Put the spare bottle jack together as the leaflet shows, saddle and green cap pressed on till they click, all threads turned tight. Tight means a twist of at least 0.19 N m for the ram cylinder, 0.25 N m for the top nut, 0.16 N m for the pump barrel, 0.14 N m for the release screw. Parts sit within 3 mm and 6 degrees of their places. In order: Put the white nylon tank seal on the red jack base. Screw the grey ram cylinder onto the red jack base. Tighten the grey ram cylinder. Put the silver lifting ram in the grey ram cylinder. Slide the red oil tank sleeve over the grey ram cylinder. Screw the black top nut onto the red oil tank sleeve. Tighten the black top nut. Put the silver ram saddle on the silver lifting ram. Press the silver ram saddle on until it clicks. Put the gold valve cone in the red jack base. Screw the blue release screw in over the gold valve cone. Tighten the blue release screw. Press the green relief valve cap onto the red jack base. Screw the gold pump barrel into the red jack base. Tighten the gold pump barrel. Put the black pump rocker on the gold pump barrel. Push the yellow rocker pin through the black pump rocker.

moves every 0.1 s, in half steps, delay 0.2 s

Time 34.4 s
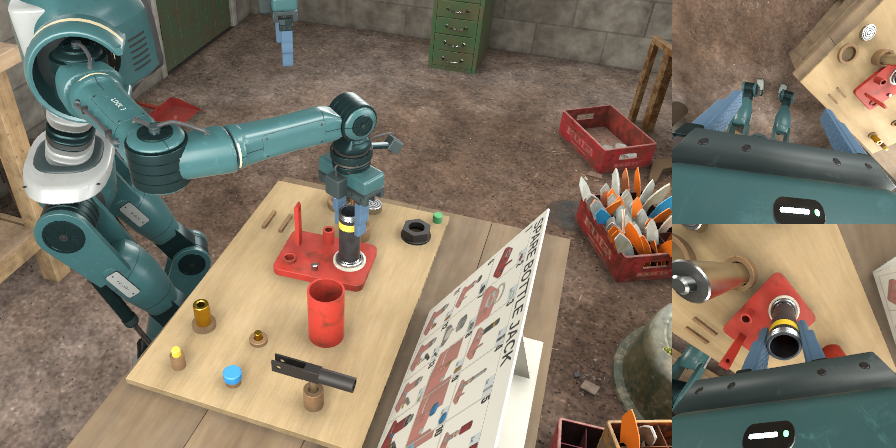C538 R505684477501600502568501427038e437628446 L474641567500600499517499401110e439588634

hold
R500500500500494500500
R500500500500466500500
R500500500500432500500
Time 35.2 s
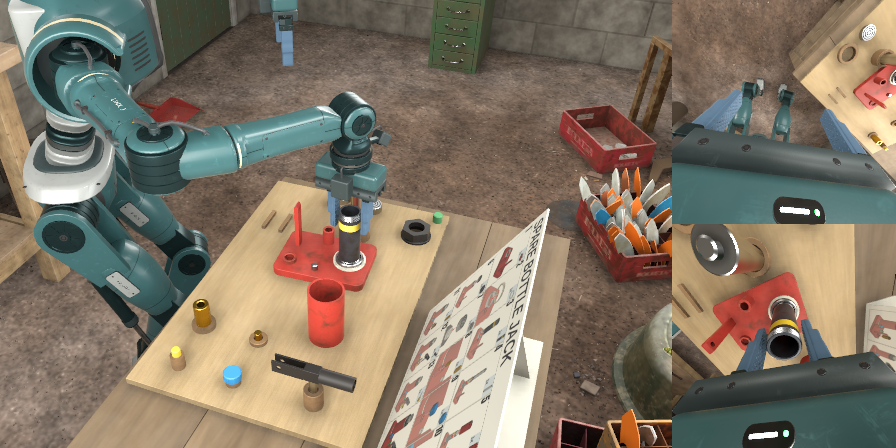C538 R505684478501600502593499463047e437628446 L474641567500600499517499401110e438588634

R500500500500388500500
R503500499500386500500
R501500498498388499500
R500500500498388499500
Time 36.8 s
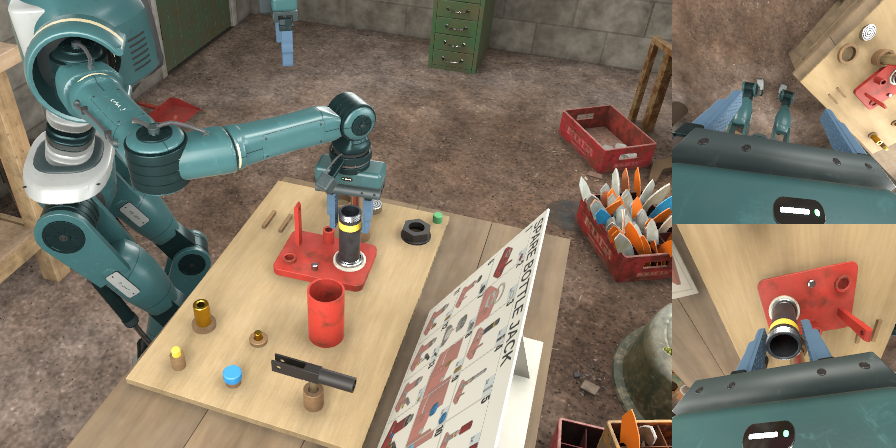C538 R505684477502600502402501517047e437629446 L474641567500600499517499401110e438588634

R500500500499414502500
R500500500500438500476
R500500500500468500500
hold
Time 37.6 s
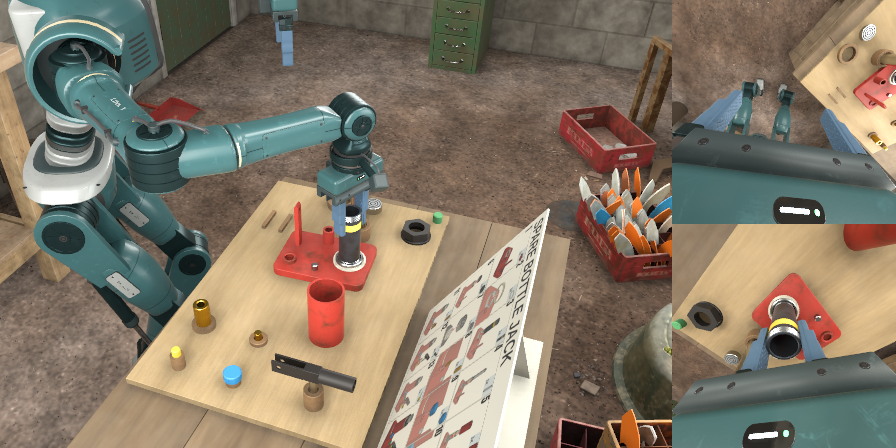C538 R505684477501600502426502433038e437628446 L474641567500600499517499401110e438588634

R500500500500592500500
R500500500500606500500
R500500500500610500500
R500500500500610500500e502496501
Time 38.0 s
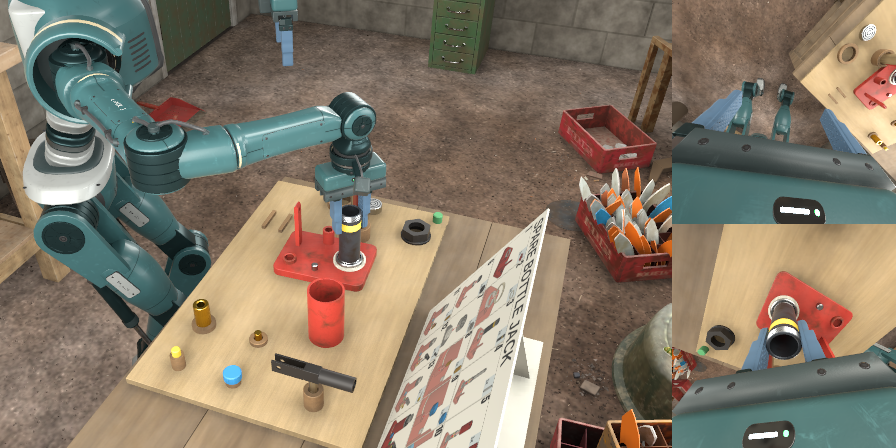C538 R505684477501600502404502471038e437628446 L474641567500600499517499401110e438588634

R500500500500612500500
R500500500500612500500
R500500500500612500500
R500500500500612500500
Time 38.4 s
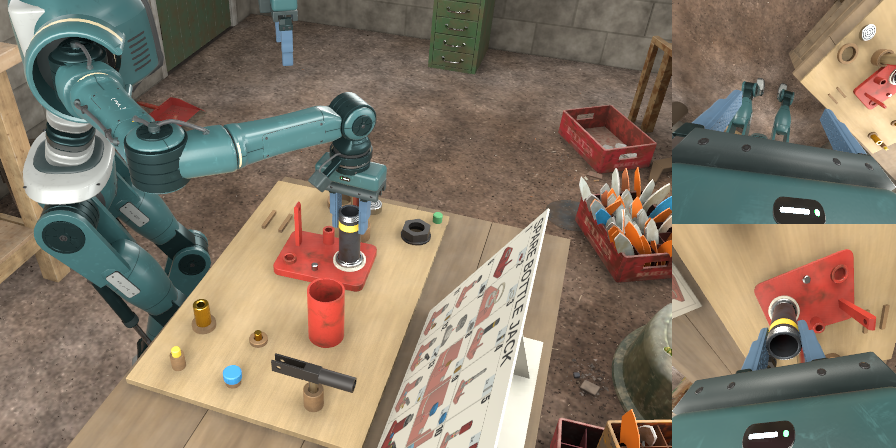C538 R505684477501600502414500551038e437628446 L474641567500600499517499401110e438588634

R500500500501612498500
R500500500501612498500e499492497
R500500500501614498500
R500500500500612500500
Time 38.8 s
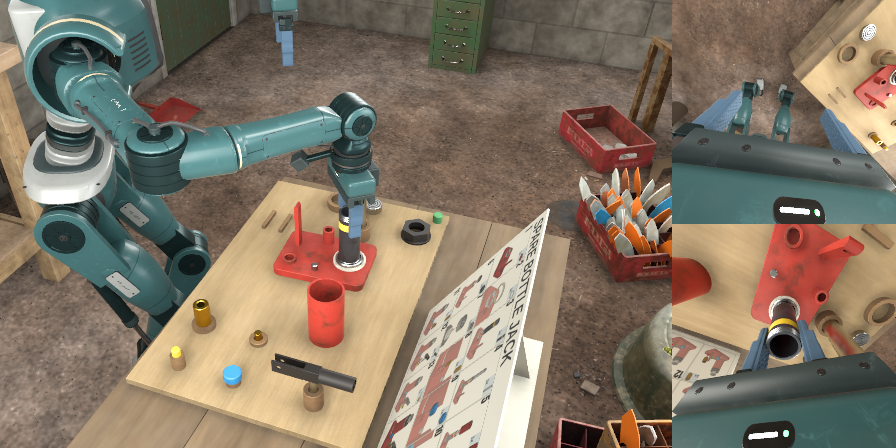C538 R505684477501600501480499598038e437629446 L474641567500600499517499401110e438588634

R500500500500612500500
R500500500501612498500
R500500500501612498500
R500500500501612498500
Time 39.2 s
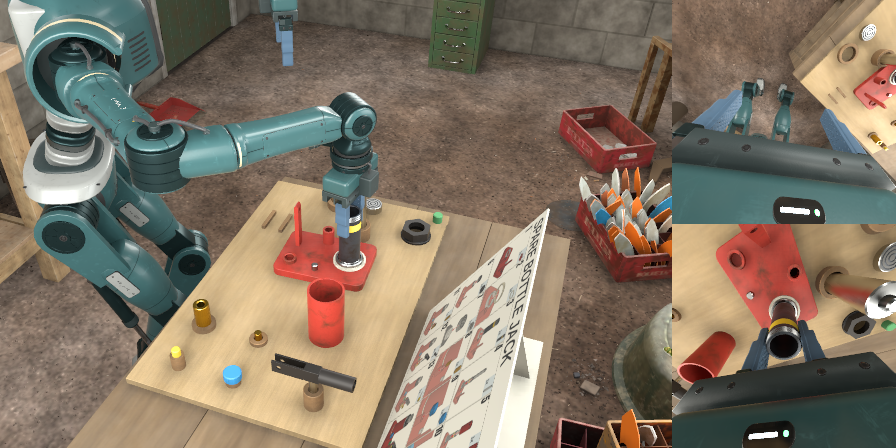C538 R505684477501600502560498580038e437628446 L474641567500600499517499401110e438588634

R500500500501612498500
R500500500501612498500e501494498
R500500500501612498500
R500500500501608498500
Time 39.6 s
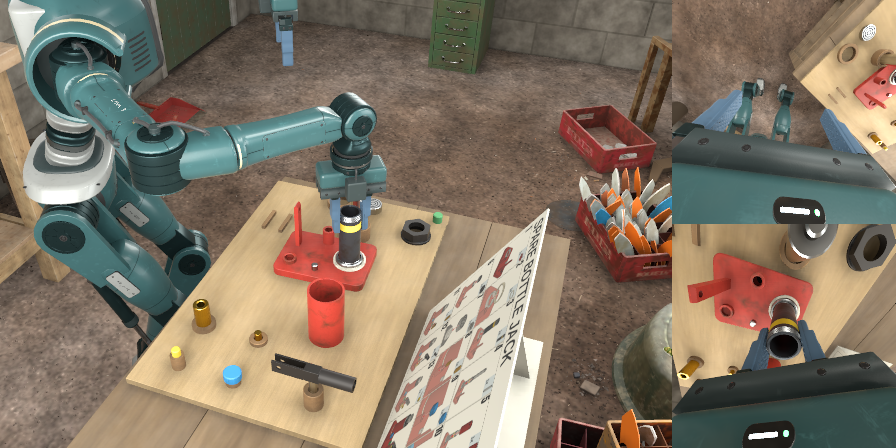C538 R505684477501600502600499509038e437629446 L474641567500600499517499401110e438588634

R500500500500588500500
R502500501500562500500
R500500500500532500500
hold
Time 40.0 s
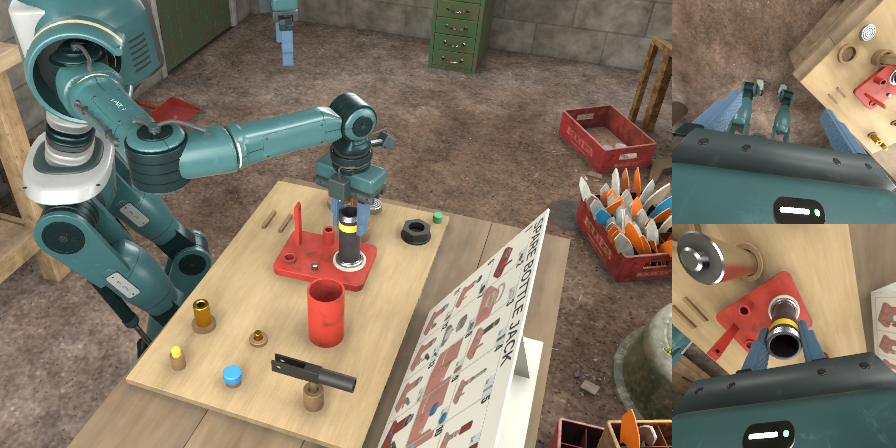C538 R505684477501600502578501438038e437628446 L474641567500600499517499401110e438588634

R500500500498502499500
hold
hold
R500500500500500500510
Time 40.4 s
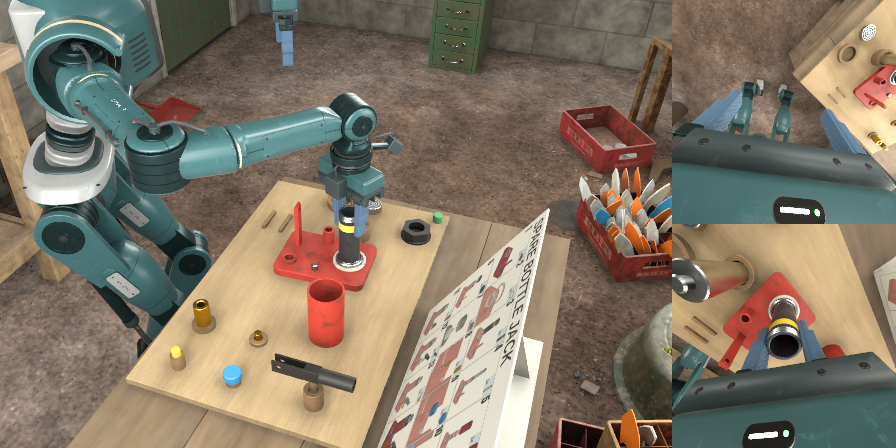C538 R505684477501600502568501427038e437628446 L474641567500600499517499401110e438588634

R500500500500500500509
hold
hold
R500500500498494499500
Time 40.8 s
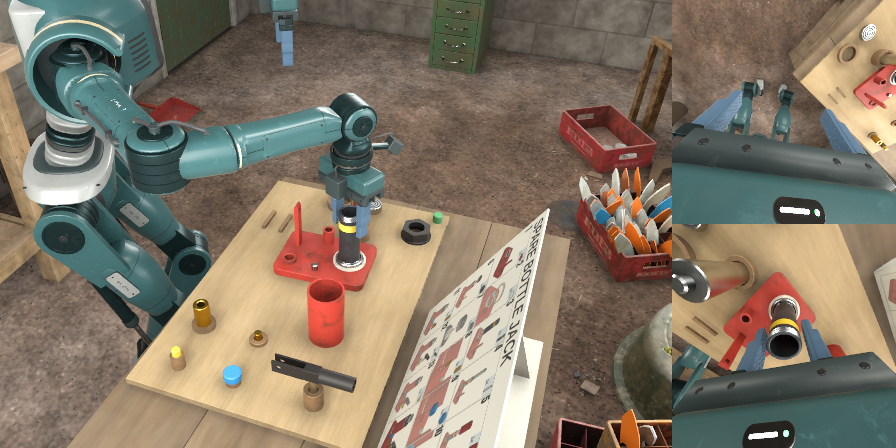C538 R505684477501600502568501427047e437628446 L474641567500600499517499401110e438588634

R500500500498464499500
R500500500500428500500
R500500500500402500500
R500500500500388500500
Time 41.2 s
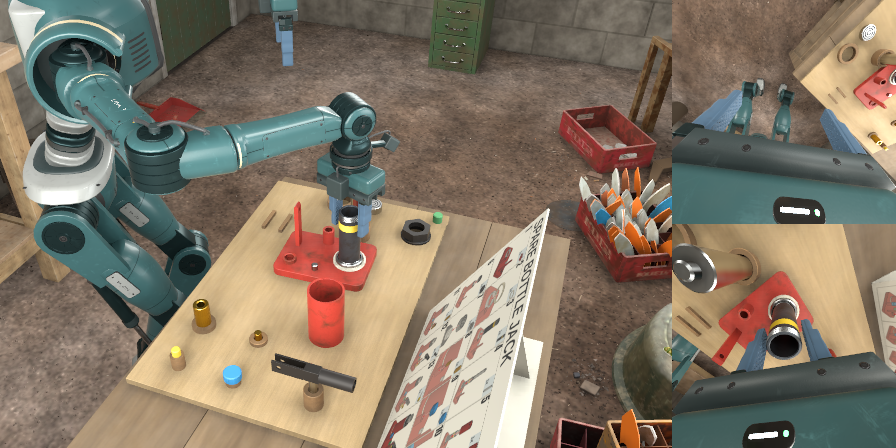C538 R505684477501600501580500441047e437628446 L474641567500600499517499401110e438588634

R500502500500384500500e502496501
R500500500500384500500
R500500500500382500500
R500500500500382500500
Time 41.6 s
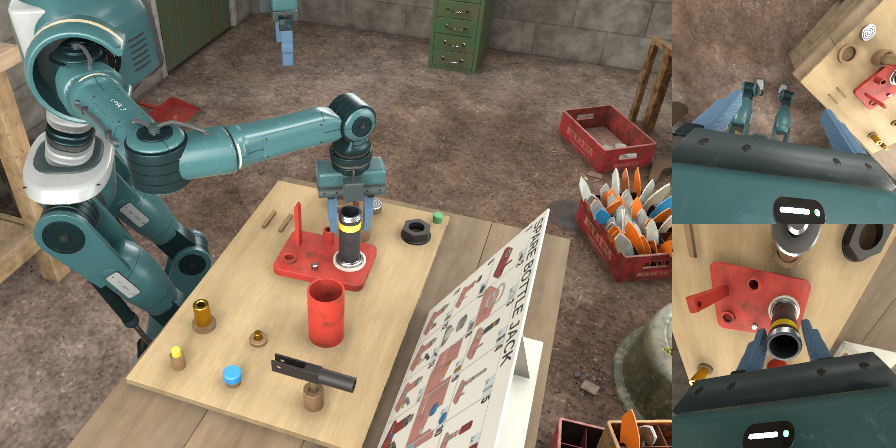C538 R505685477501600502600499509047e437628446 L474641567500600499517499401110e438588634

R500500500500384500500
R500500500500382500500
R500500500500382500500e502496501
R500500500500382500500
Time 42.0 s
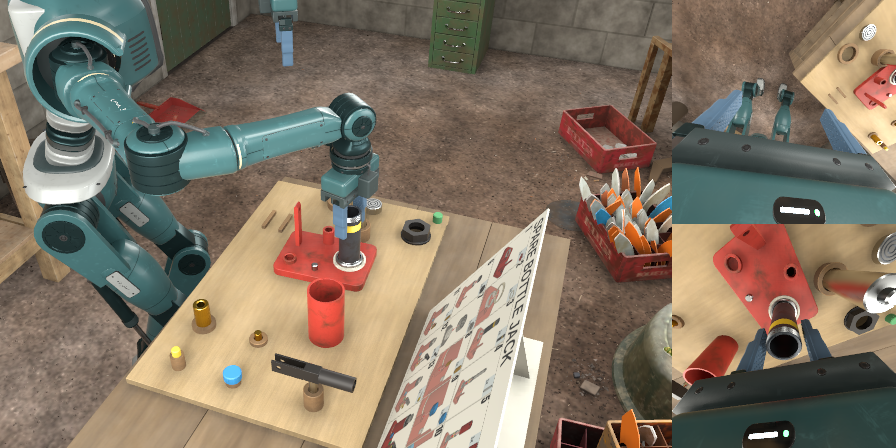C538 R505684477501600502548498588047e437628446 L474641567500600499517499401110e439588634

R500500500500382500500
R500500500500382500500
R500500500500384500500
R500500500500382500500
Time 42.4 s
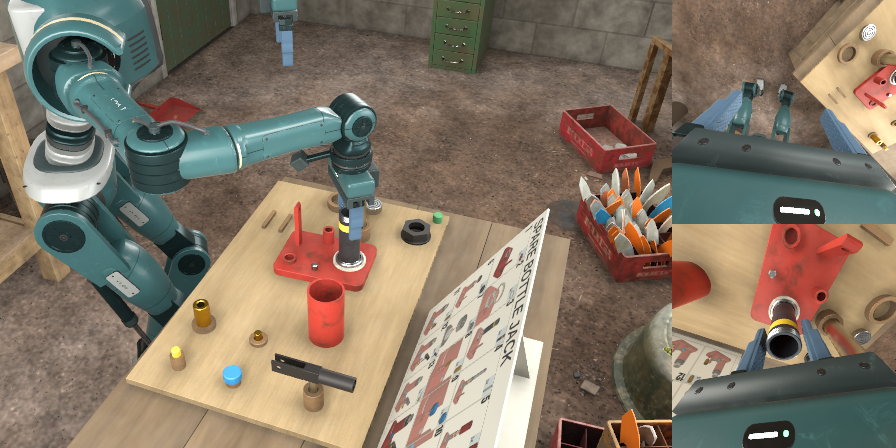C538 R505684477501600502462499593047e437628446 L474641567500600499517499401110e439587634

R500500500500382500500e501492498
R500500500500384500500
R501498498500384500500
R500500500500382500500
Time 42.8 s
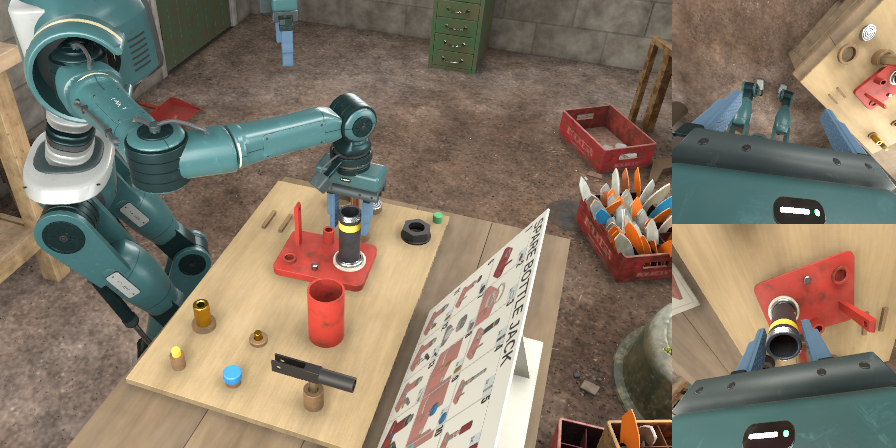C538 R505685477501600502405500530047e437628446 L474641567500600499517499401110e438588634

R500502500500382500500
R500500500500386500500
R500500500500406500500
R500500500500434500476
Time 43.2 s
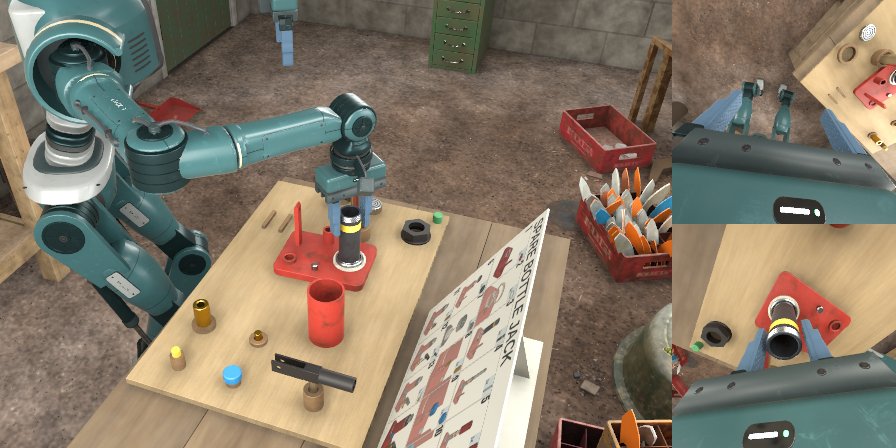C538 R505685477501600502416502445047e437628446 L474641567501600499517499401110e438588634

R500500500500464500500
hold
hold
R500500500500506500500
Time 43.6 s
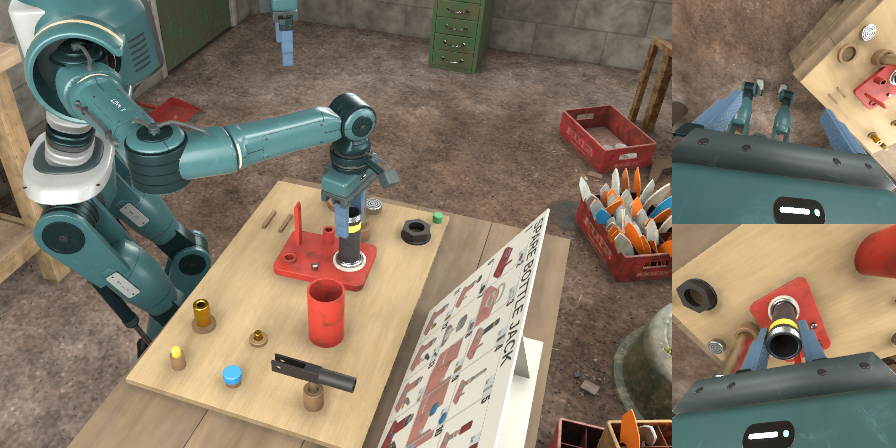C538 R505684477501600502446502416039e437628446 L474641567500600499517499401110e438588634

R500500500500534500500
R500500500500566500500
R500500500500592500500e502494501
R500500500500606500500
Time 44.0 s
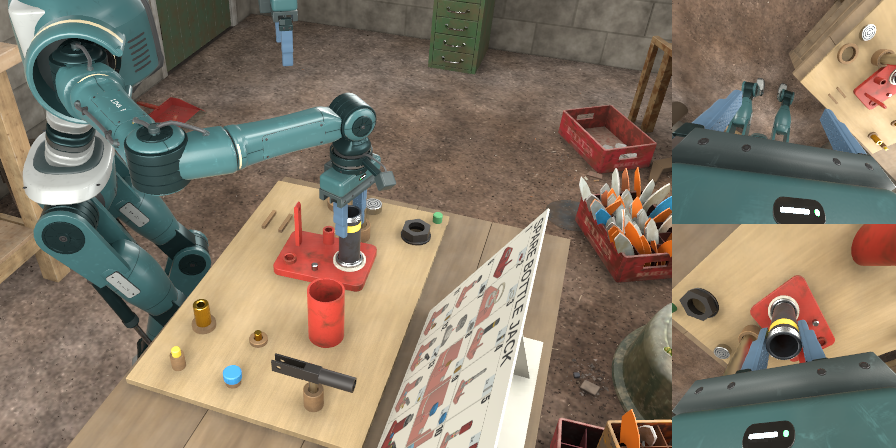C538 R505684477501600502432502427039e437628446 L474641567500600499517499401110e438588634

R500500500500612500500
R500500500500612500500
R500500500500612500500
R500500500500612500500
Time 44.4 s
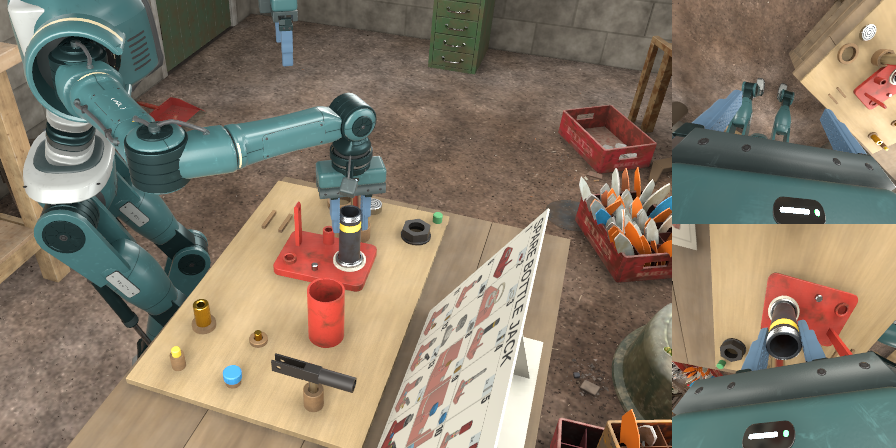C538 R505684477501600502400501497039e437628446 L474641567500600499517499401110e439588634

R500500500500614500500
R500500500500612500500e499492497
R500500500500614500500
R500500500500614500500
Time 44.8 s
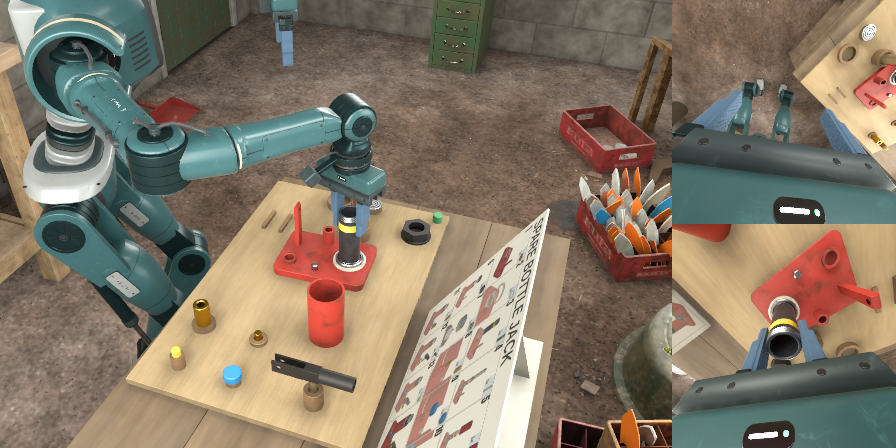C538 R505685477501600502430500571039e437629446 L474641567500600499517499401110e439588634

R500500500500610500500
R500500500500612500500
R500500500500612500500
R500500500500612500500
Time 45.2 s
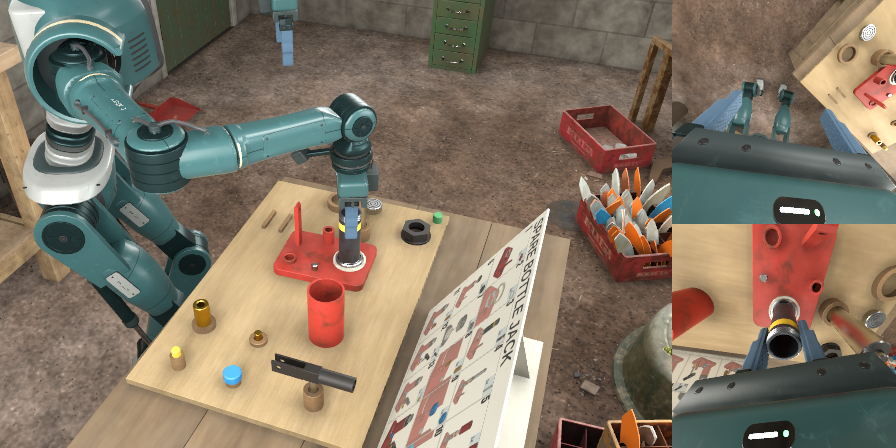C538 R505685477501600502506498600039e437628446 L474641567501600499517499401110e438588634

R500500500501614498500
R500500500501612498500e499494497
R500500500500612500500
R500500500500610500500
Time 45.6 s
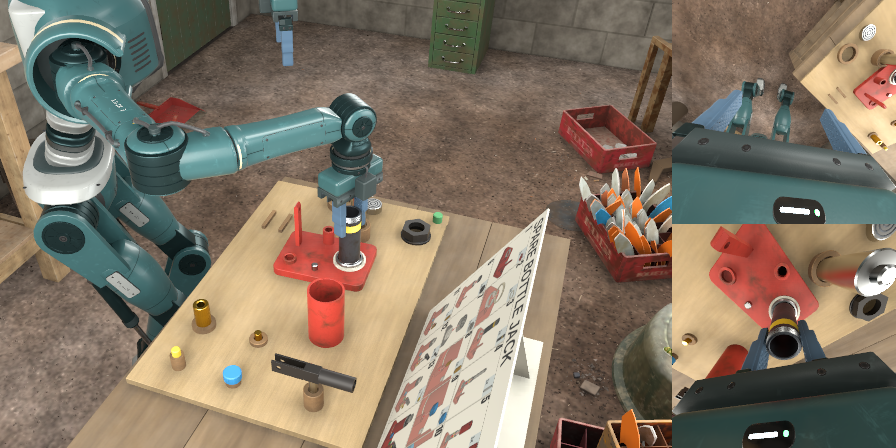C538 R505685477501600502579498561039e437629446 L474641567500600499517499401110e438588634

R500500500500612500500
R500500500500610500500
R500500500500590500500
R500500500500566500500
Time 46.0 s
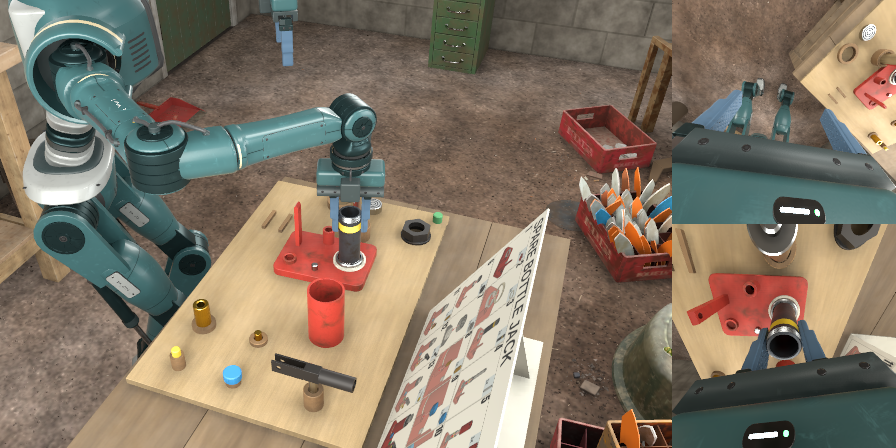C538 R505685477501600502599499484038e437628446 L474641567500600499517499401110e438588634

R502500501500538500500
R500500500500516500500
hold
hold
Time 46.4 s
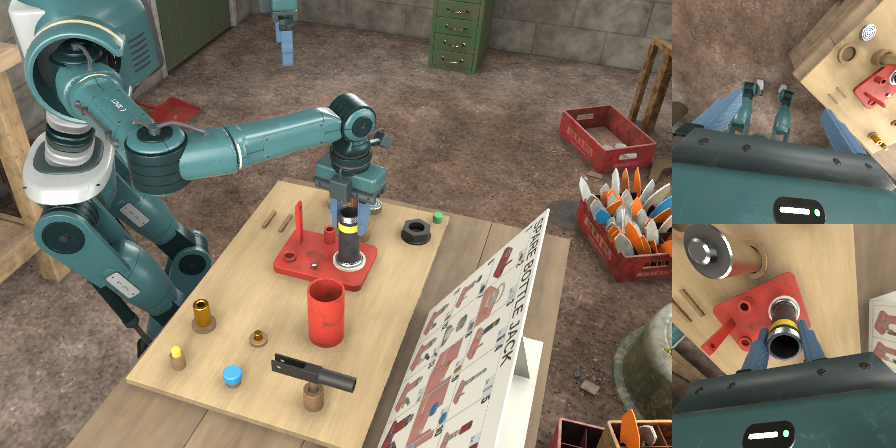C538 R505685477501600502586500449038e437629446 L474641567501600499517499401110e438588634

R501500498500504500516
hold
R500500500
hold
hold
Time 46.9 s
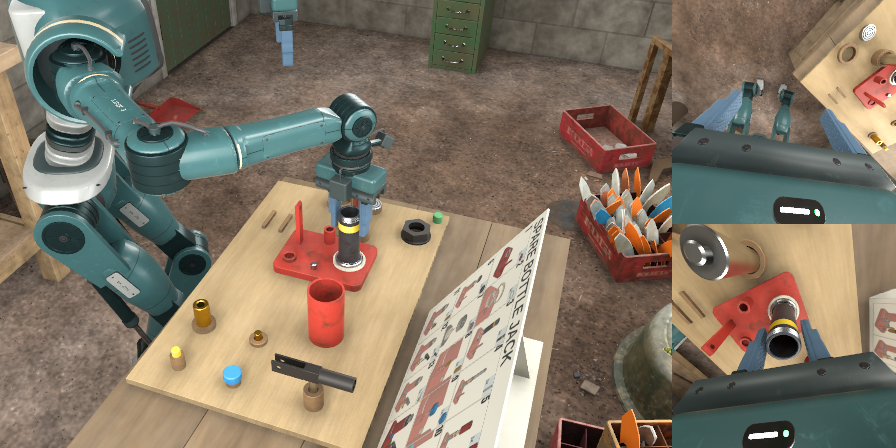C538 R505685477501600502585500448050e437629446 L474641567500600499517499401110e438588634

hold
R500486500
R500468500
R500446500
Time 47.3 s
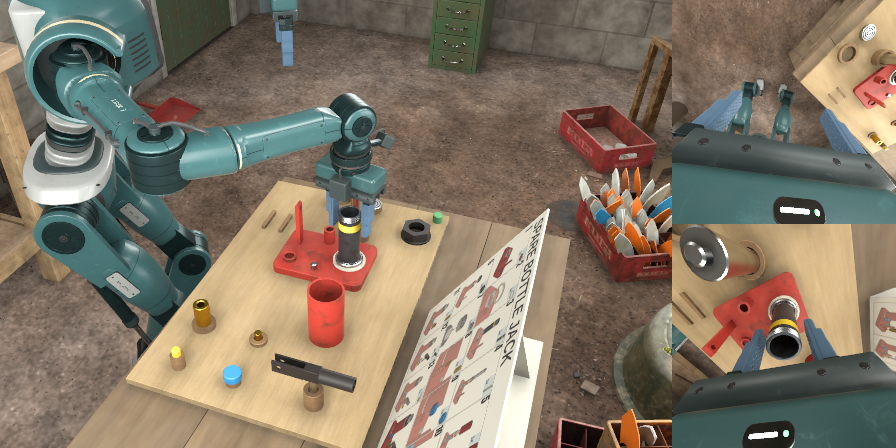C538 R505685477501600502585500447055e437629446 L474641567500600499517499401110e438588634

R501432503500494500500
R505434515500466500500
R507448533500434500500e520476516
R511462556500408500500e529480524
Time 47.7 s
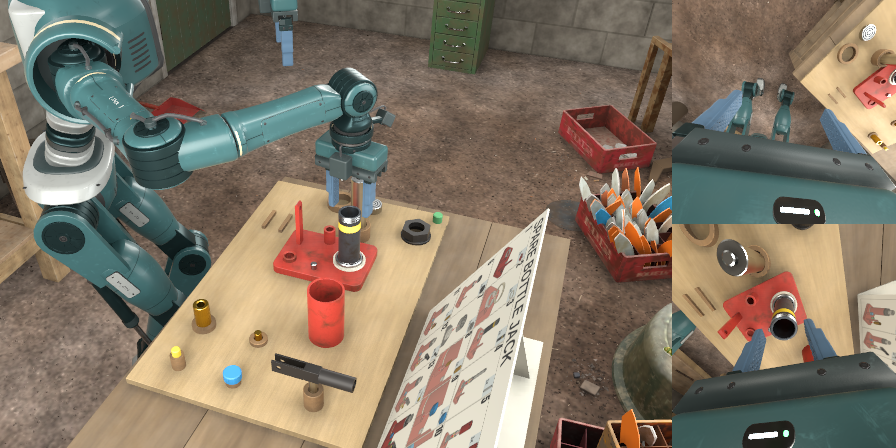C538 R506672478501600502587500451055e437626446 L474641567500600499517499401110e438588634

R513472571498396499500
R515486579498394499500
R516494575500404500500
R512506554500426500500
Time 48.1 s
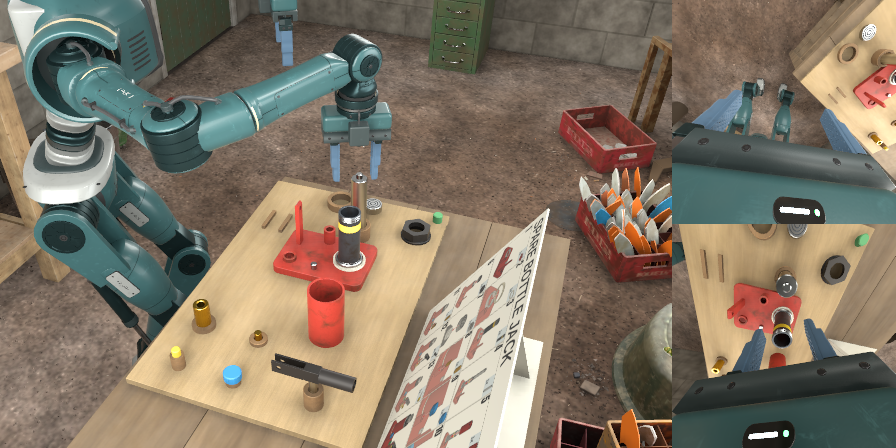C538 R508665491501600502598498518055e443622451 L474641567500600499517499401110e439588634

R506512530500452500500
R502510511500478500500
R501504503500494500500
hold
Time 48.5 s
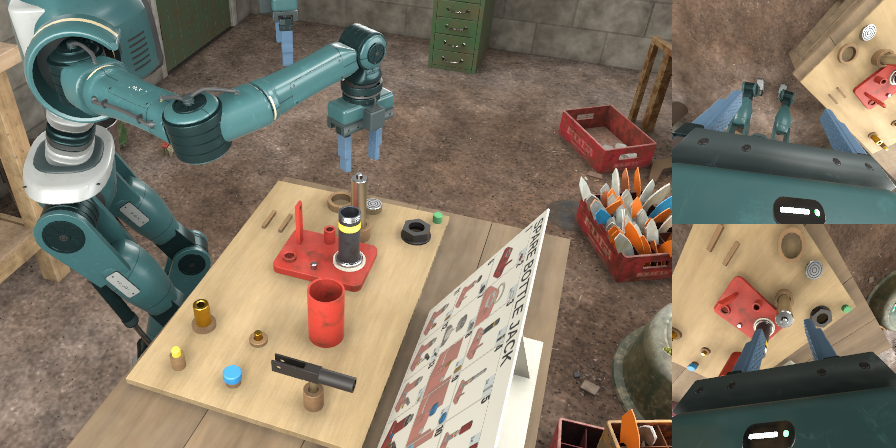C538 R510666501501600502578498562055e449623458 L474641567500600499517499401110e439588634

hold
hold
R500510500
R500520500502500501500
R498530499
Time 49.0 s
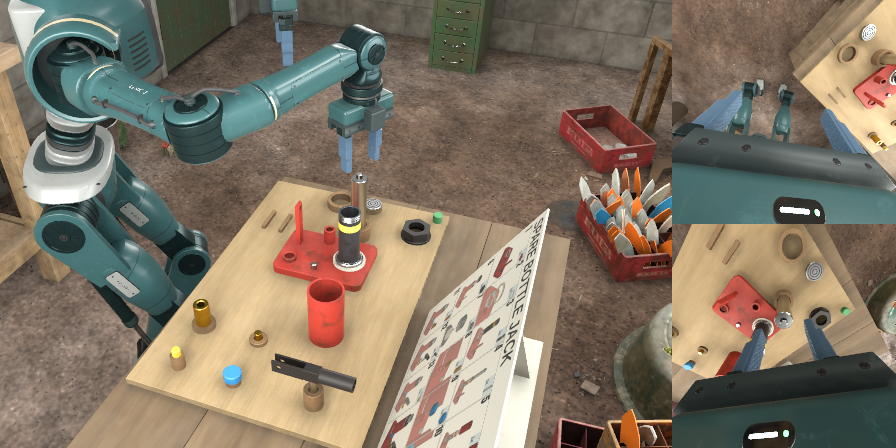C538 R510666501501600502578498563055e449623458 L474641567500600499517499401110e438588634

R498536499
R500540500
R500538500
R500528500
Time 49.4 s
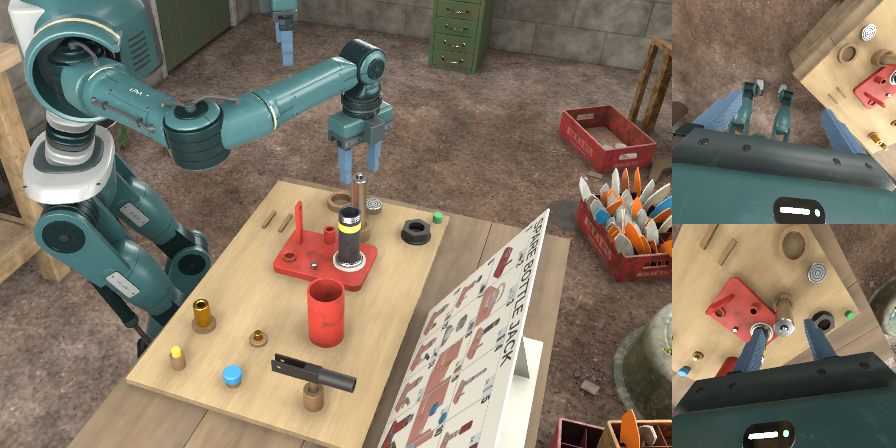C538 R510672501501600503578498563055e449625457 L474641567500600499517499401110e438588634

R500518500
hold
hold
R500500500500500500460
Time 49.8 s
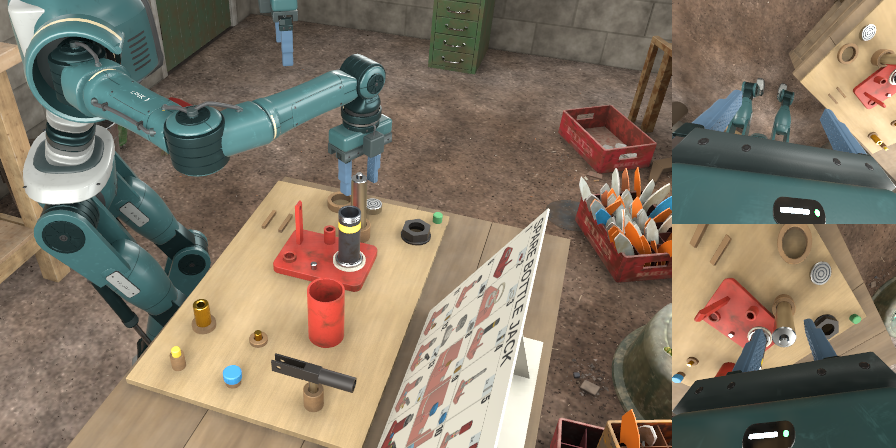C538 R510679501501600502578498563055e449627457 L474641567500600499517499401110e438588634

hold
hold
hold
hold
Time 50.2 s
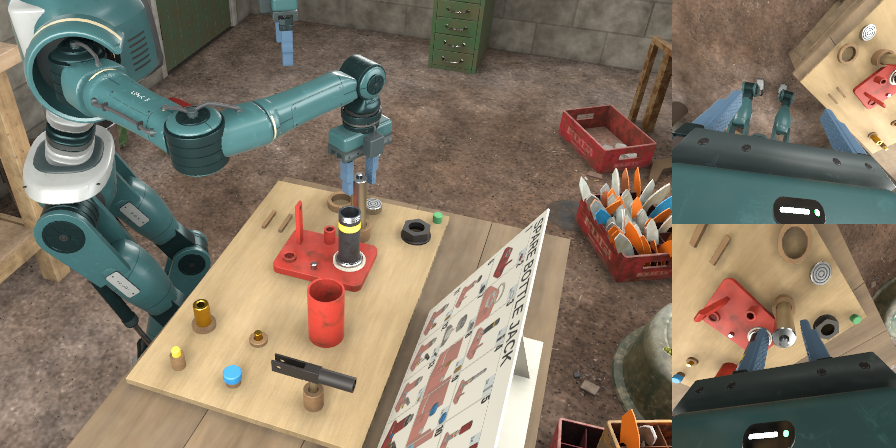C538 R510679501501600502578498563040e449628457 L474641567500600499517499401110e438588634

hold
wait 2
R500484500
R500468500
R501442503
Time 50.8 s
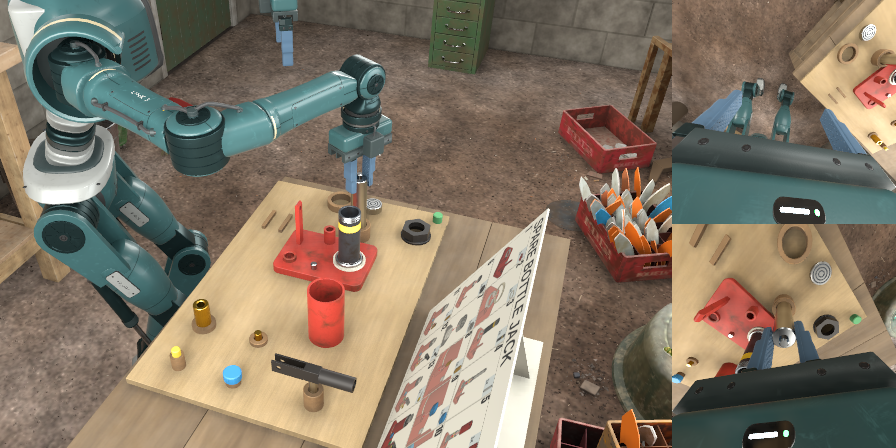C538 R510679501501600502578498563029e449628457 L474641567500600499517499401110e438588634

R499422502500494500500
R501416498501466498500
R498420493501434498500e499466502
R496416481501412498500
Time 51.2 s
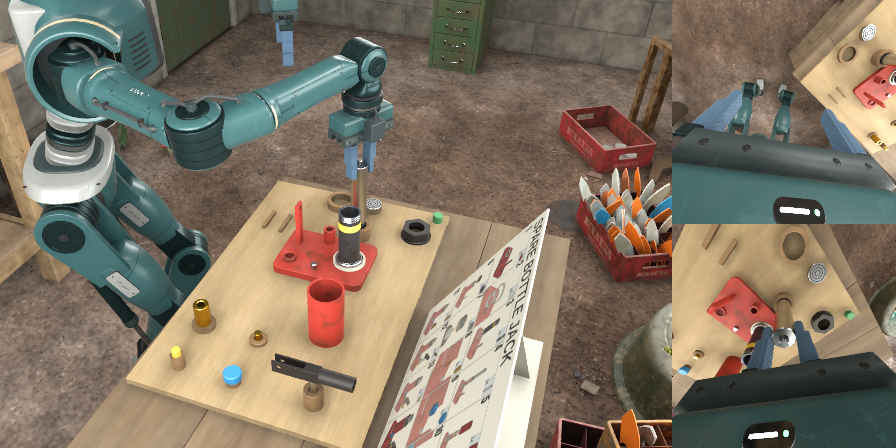C538 R510669501500600502577499564029e449624458 L474641567500600499517499401110e438588634

R493410467500400500500
R490418449500394500500
R485432432501392498500e471468476
R483454421501396498500e465476469
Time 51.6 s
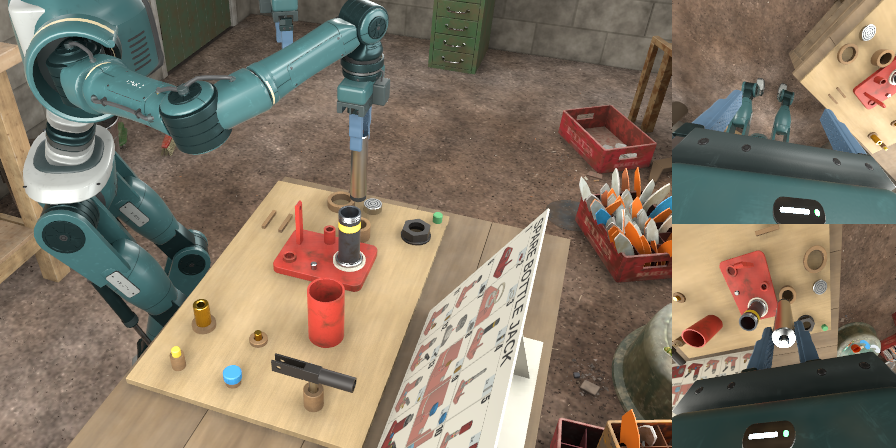C538 R510652497500600502527498596029e449618458 L474641567500600499517499401110e439588634

R483472421501404498500e468492471
R490498447500428500500e476506478
R495512474500454500500e486508486
R498510495500478500500
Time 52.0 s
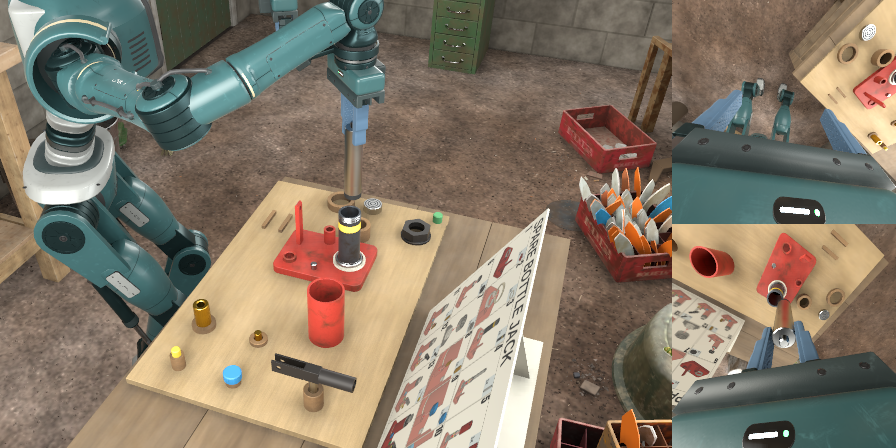C538 R506642481501600502453498588029e442614452 L474641567500600499517499401110e438588634

R498500499
hold
hold
hold
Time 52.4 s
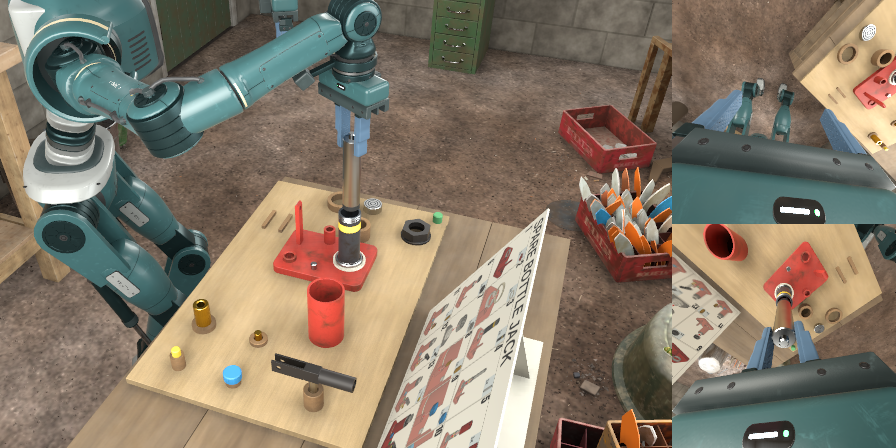C538 R506644477501600502435499576029e440615450 L474641567500600499517499401110e439588634

hold
R499494502
R499494504
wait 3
R497500501
R497506501498498499500
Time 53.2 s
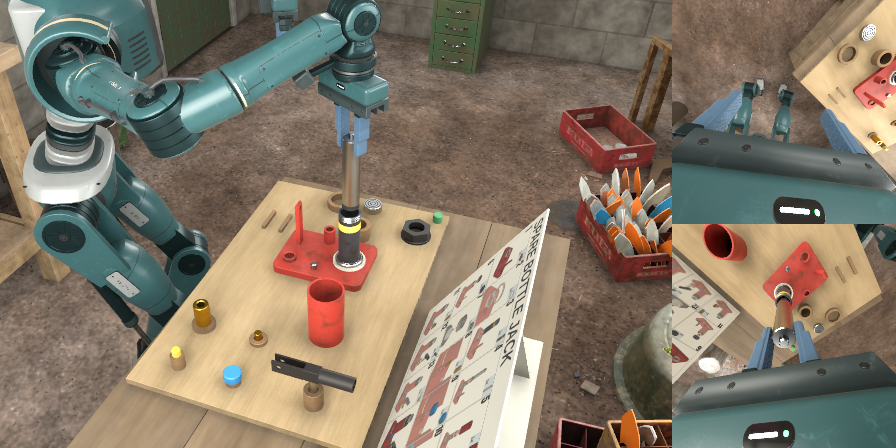C538 R506644478501600502435499576029e440615450 L474641567500600499517499401110e439588634

R497512501
R497514501
R498510499
R499506502
